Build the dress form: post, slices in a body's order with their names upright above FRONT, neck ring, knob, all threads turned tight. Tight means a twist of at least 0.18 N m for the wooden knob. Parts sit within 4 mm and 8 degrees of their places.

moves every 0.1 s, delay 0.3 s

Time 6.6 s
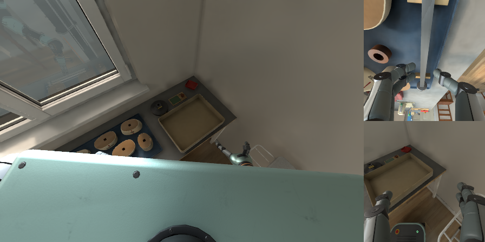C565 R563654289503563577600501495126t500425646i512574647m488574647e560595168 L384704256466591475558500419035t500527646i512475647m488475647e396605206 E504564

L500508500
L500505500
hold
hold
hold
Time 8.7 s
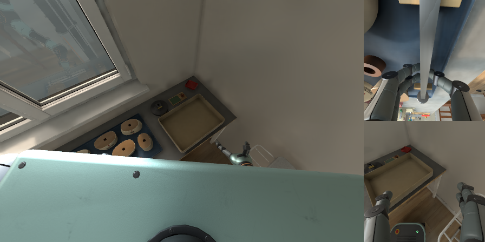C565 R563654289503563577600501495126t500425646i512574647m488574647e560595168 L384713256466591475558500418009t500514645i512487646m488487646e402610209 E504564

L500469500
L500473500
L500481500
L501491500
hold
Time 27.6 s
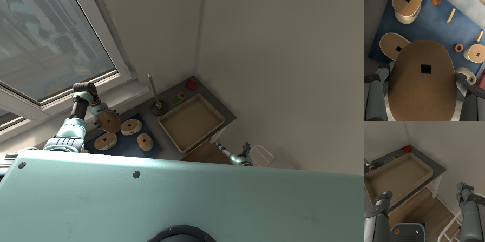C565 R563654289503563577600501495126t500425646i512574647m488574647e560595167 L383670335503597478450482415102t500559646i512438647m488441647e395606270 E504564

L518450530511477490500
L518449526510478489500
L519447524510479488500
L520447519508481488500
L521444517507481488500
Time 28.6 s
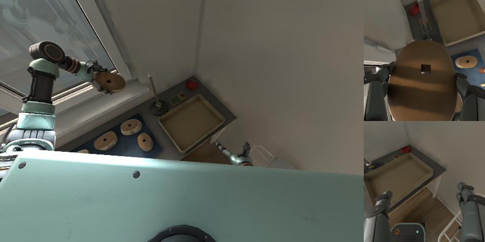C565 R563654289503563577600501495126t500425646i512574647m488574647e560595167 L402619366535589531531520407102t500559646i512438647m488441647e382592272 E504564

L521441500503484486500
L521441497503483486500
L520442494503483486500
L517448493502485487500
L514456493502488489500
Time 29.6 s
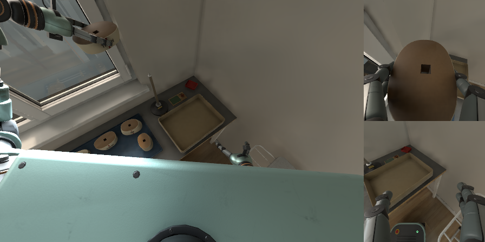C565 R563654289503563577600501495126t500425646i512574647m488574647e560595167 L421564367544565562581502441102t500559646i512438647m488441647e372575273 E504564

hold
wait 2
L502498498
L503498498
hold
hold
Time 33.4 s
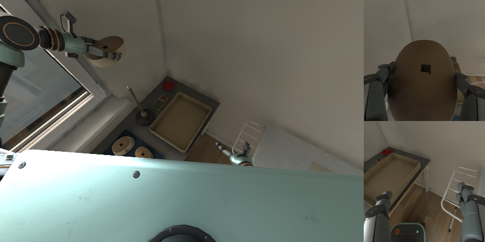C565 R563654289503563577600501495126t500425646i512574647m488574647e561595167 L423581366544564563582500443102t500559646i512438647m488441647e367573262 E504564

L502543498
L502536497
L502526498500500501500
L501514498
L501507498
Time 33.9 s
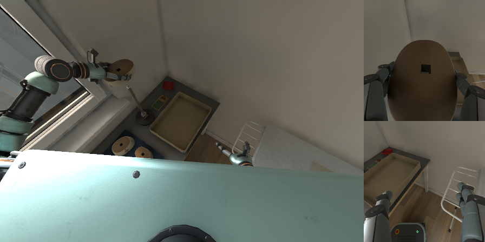C565 R563654289503563577600501495126t500425646i512574647m488574647e561595167 L423607365544563563582500443102t500559646i512438647m488441647e370584255 E504564

L501502499
hold
hold
hold
hold
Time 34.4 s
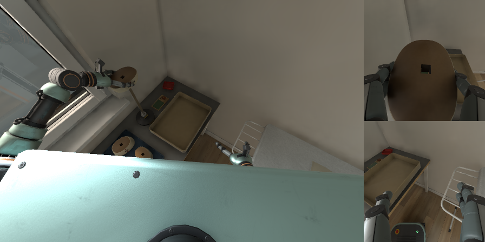C565 R563654289503563577600501495126t500425646i512574647m488574647e560595167 L423616365544564563582500443102t500559646i512438647m488441647e373590253 E504564

L501500499
L501503499
L501507498501500499500
L500509498
L500510499t500468499m500531500
L501510499
L501510499
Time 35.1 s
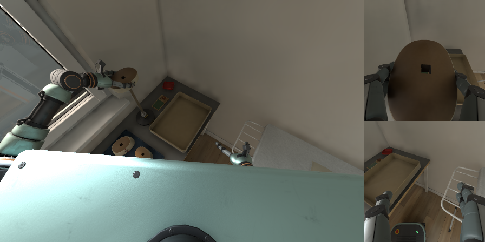C565 R563654289503563577600501495126t500425646i512574647m488574647e560595167 L423618365544563564582500443102t500559646i512438647m488441647e374591253 E504564

L501510499
L501508499
L501507499
L501507499
L501507499
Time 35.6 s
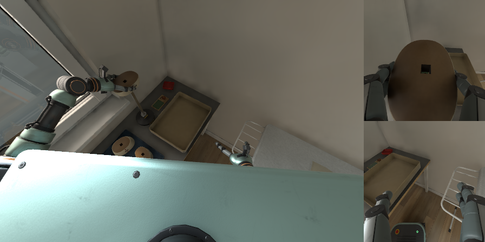C565 R563654289503563577600501495126t500425646i512574647m488574647e560595167 L423624365544563564582500443102t500559646i512439647m488441647e377595251 E504564

L501505499
L501503499
hold
hold
hold
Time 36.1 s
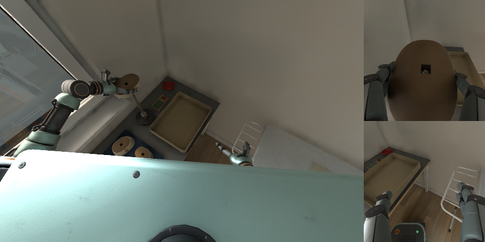C565 R563654289503563577600501495126t500425646i512574647m488574647e560595167 L423628365544563564582500443102t500559646i512439647m488441647e379598251 E504564

L500503499
L501510499
L501519499
L501526499
L501535499
L501540499
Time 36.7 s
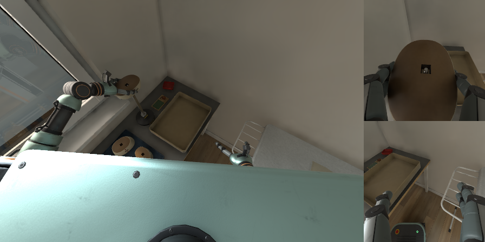C565 R563654289503563577600501495126t500425646i512574647m488574647e560595167 L423631365544563564582500443102t500559646i512439647m488441647e380600250 E504564

L501542499
L501541499
L501542499
L501541499
L501542499
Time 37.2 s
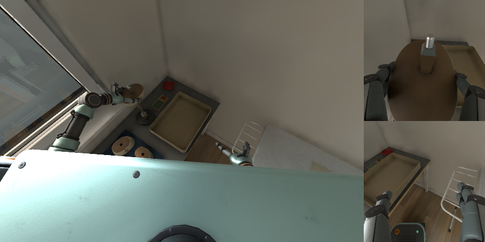C565 R563654289503563577600501495126t500425646i512574647m488574647e560595167 L423650365544563564582500443102t500559646i512439647m488441647e390609249 E504564

L500541499
L501541498
L501542499
L501540499
L500537499
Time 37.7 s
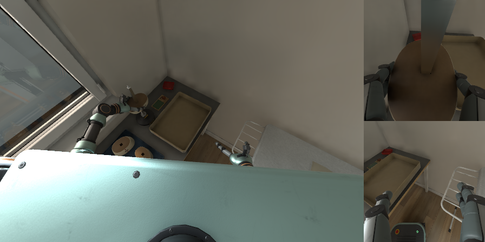C565 R563654289503563577600501495126t500425646i512574647m488574647e560595167 L423673365545563564582500443102t500559646i512439647m488441647e402616251 E504564

L500534499
L500527499
L501518499
L501511499
L501507498
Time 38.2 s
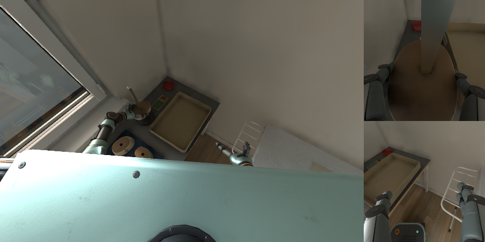C565 R563654289503563577600501495126t500425646i512574647m488574647e560595167 L423694365544563564582500443102t500559646i512439647m488441647e411619259 E504564

L500503499
hold
hold
hold
L500502498t500475500i500521501m500524501
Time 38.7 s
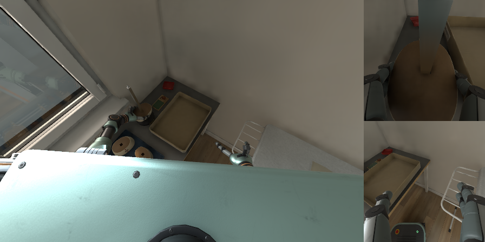C565 R563654289503563577600501495126t500425646i512574647m488574647e560595167 L423701365544563564582500443102t500559646i512439647m488441647e413618265 E504564

Lt500492501i500507501m500508501
Lt500501500i500499500m500499500
Lt500502500i500498500m500498500
Lt500503500i500497500m500497500
L500498499t500504500i500497500m500496500
L499495497t500510500i500491500m500490500
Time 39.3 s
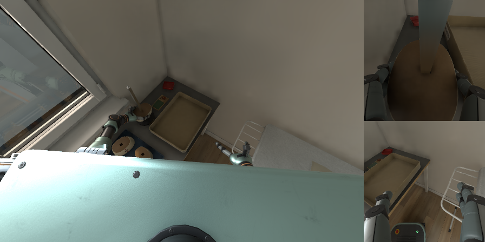C565 R563654289503563577600501495126t500425646i512574647m488574647e560595167 L423701365544563564582500443106t500561645i512437647m488440647e413618265 E504564

L496492493i500493500
L492487487t500506500i500497500
L488483482
L484483474500501500500
L480485467500502500500
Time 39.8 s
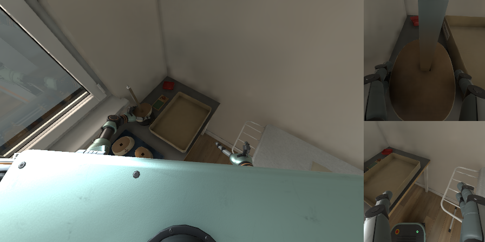C565 R563654289503563577600501495126t500425646i512574647m488574647e560595167 L422699363544563564582500443126t500572645i512427647m488429646e412619262 E504564

L477490459500503500500
L476495455500503500500
L474500451500504500500
L472503448500505500500
L472505447500505500500
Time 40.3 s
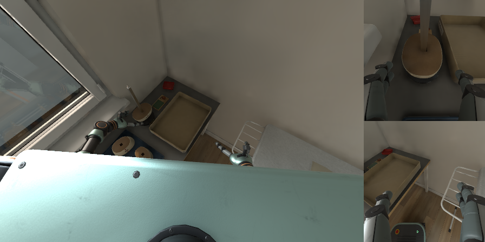C565 R563654289503563577600501495126t500425646i512574647m488574647e560595167 L412693347546564562580500441126t500573645i512429647m488429646e400616245 E504564

L473505448500505500500
L472505447500505500500
L473504450500505500500
L475503454500504500500
L480503462500503500500
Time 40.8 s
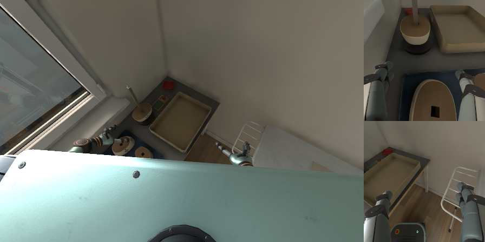C565 R563654289503563577600501495126t500425646i512574647m488574647e561595167 L397695319551564558575500434126t500573645i512429647m488429646e387606230 E504564

L486502473500502500500
L492501484500502500500
L497500492
L499500496
hold
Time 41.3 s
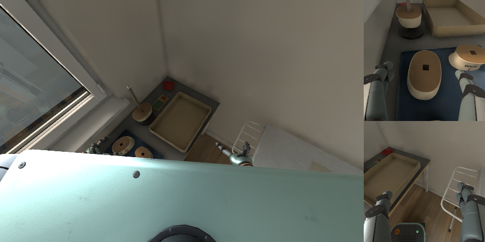C565 R563654289503563577600501495126t500425646i512574647m488574647e561595168 L386696299554564555571500430126t500573645i512429647m488429646e382599223 E504564

hold
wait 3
L501500502
hold
hold
hold
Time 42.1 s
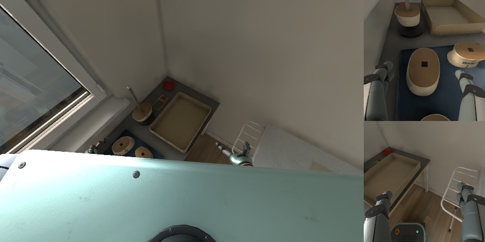C565 R563654289503563577600501495126t500425646i512574647m488574647e560595168 L385697298555564554570500429126t500573645i512429647m488429646e381599223 E504564

L503505502t500497501i500501500m500502501
L506512505t500493502i500504501m500505501
L508519508500501500500t500497501i500501501m500502501
L510524510t500495501i500504501m500504501
L510524510499501501500t500503499i500499499m500498499
L509521509i500499499
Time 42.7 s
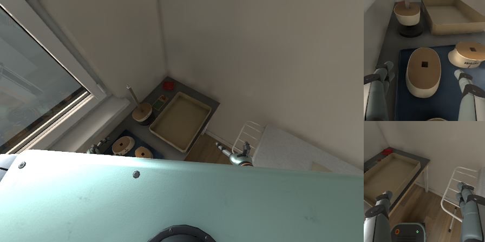C565 R563654289503563577600501495126t500425646i512574647m488574647e561595168 L386699299555564554570500429123t500570646i512430647m488431647e384602225 E504564

L508517507
L507513505500500500500t500501499
L506509502
L506506500
L504503498
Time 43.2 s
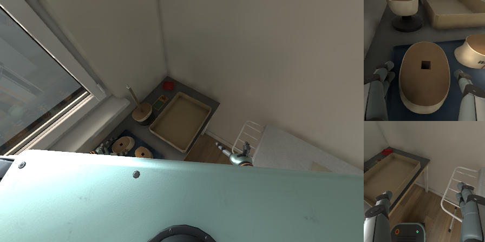C565 R563654289503563577600501495126t500425646i512574647m488574647e560595167 L391711303555564553569500428123t500571646i512430647m488430647e393611236 E504564

L503500497
hold
L501499499
hold
hold
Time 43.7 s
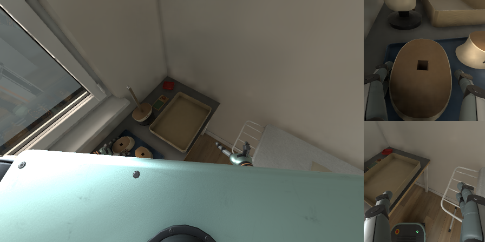C565 R563654289503563577600501495126t500425646i512574647m488574647e560595167 L393714303555564553569500428123t500571645i512430647m488430646e395613239 E504564

Lt500494500i500504500m500506500
hold
Li500504499m500501500
Lt500498500i500504499m500498500
Lt500498500i500504500
Lt500498500i500505500
Lt500498500i500506500
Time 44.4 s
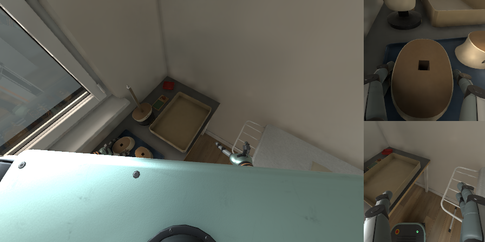C565 R563654289503563577600501495126t500425646i512574647m488574647e560595167 L393714303555564553569500428114t500565645i512435647m488433646e395613239 E504564

Lt500498500i500501500
Lt500498500i500499500
Lt500498500
hold
Lt500498500
hold
Lt500496501i500507501m500508502
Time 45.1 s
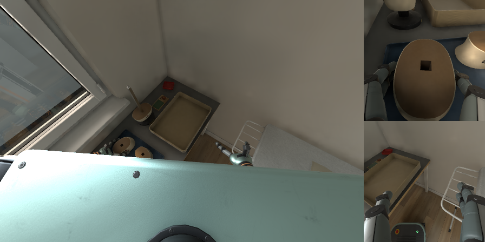C565 R563654289503563577600501495126t500425646i512574647m488574647e560595167 L393714303555564553569500428108t500560646i512439646m488431646e395613239 E504564

Lt500484502i500516502m500517504
Lt500471500i500525501m500526504
Lt500468499i500527501m500524503
Lt500467498i500527500m500524502
Lt500467497m500524501
Li500528500
L501498501
L501493501
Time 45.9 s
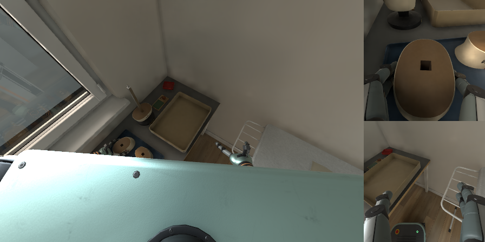C565 R563654289503563577600501495126t500425646i512574647m488574647e560595168 L393714303555564553569500428099t500557647i512442647m488438648e395613239 E504564

L500484500
L499474499
L500469499
L501472499
L502482500
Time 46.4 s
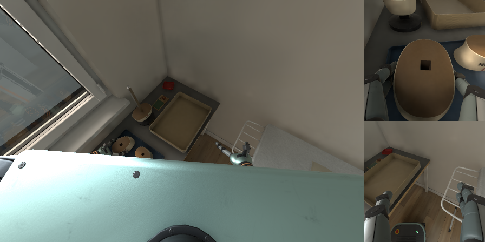C565 R563654289503563577600501495126t500425646i512574647m488574647e560595167 L393710303555564553569500428099t500556646i512442647m488438648e393612234 E504564

L501491500
hold
hold
hold
L501499500
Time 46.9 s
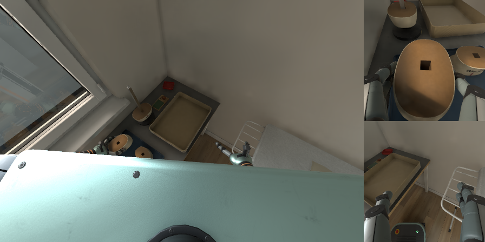C565 R563654289503563577600501495126t500425646i512574647m488574647e561595168 L393700303555564553569500428099t500556646i512442647m488438648e386604225 E504564

L500498500
L495495500499500501500
L490490501498501502500
L486482504
L486474508498502500500
L495465514498503498500
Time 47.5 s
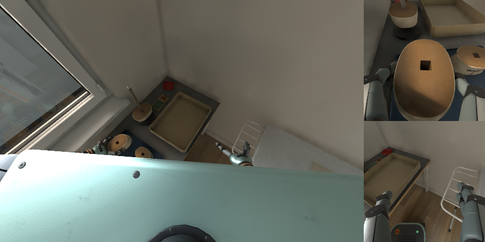C565 R563654289503563577600501495126t500425646i512574647m488574647e560595167 L392699303555565552569500428099t500556646i512442647m488438648e385603225 E504564

L508462518499504496500
L524461522501504494500
L536462523502504491500
L544464521502505490500
L547464518502505490500
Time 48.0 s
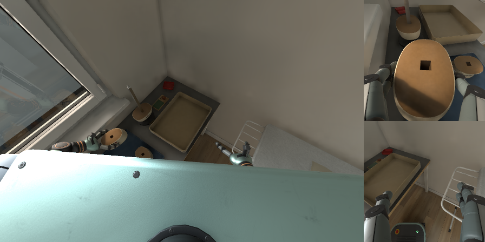C565 R563654289503563577600501495126t500425646i512574647m488574647e561595167 L390684310559565548565496424099t500556646i512442647m488438648e376593227 E504564

L547465516502505489500
L548464514503505489500
L549462513503505489500
L548461510502506490500
L546461508502506491500
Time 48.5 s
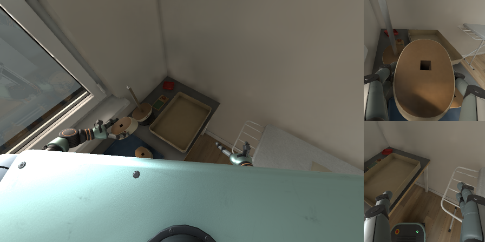C565 R563654289503563577600501495126t500425646i512574647m488574647e560595167 L414665320574551544557487419099t500556646i512442647m488438648e373590229 E504564

L546459507503506491500
L544458506503506491500
L543456504503506492500
L542454503503506493500
L540454503502505495500
